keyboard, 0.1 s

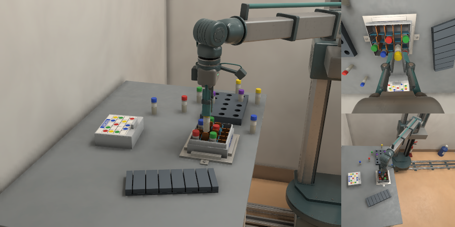R 107 495 1118, 0 100 0, -26 0 -96, 19. Base. Camera 635, 0 41 91, 100 0 0

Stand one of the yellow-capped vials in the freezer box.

> f12 x5
